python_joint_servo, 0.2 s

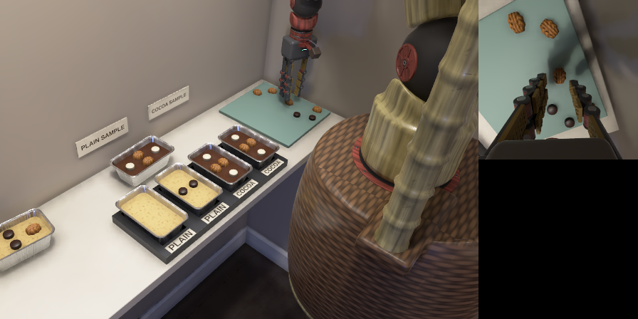R joints 41 41 38 69 0 32 -19, 512 -415 63, 0 0 -100, -37 -93 0, 35. Torso joints 426. Base. Camera -101 669 796, 45 -62 -64, -77 -63 7
arm.servo_j([0.712, 0.708, 0.663, 1.203, 0.003, 0.565, -0.340])
arm.gripper.move(0.035)
torso.move(0.426)
base.move(0.000, 0.000, 0.000)

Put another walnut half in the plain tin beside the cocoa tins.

arm.servo_j([0.715, 0.713, 0.662, 1.198, 0.000, 0.562, -0.333])
